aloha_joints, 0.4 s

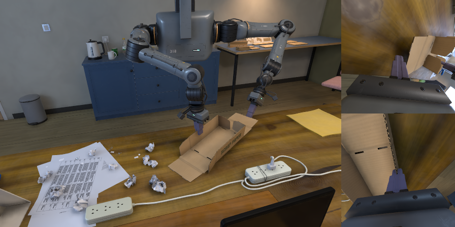R joints 88 2 -108 73 -68 10 29, 481 43 81, -9 11 -99, -72 -69 -1, 2. L joints 82 101 -126 131 -21 -7 -36, 300 337 61, 40 -41 -82, 56 -60 57, 0. Torso joints 391. Base. Camera 1355 -56 624, -89 -3 -45, -2 100 -4
[1.426, 1.770, -2.203, 2.280, -0.371, -0.127, -0.629, 0.00, 1.530, 0.038, -1.879, 1.279, -1.188, 0.166, 0.500, 0.02, 0.391, 0.000, 0.000, 0.000]

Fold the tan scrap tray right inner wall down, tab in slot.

[1.305, 1.566, -2.218, 2.187, -0.190, -0.185, -0.590, 0.00, 1.522, 0.002, -1.897, 1.275, -1.195, 0.119, 0.537, 0.00, 0.392, 0.000, 0.000, 0.000]
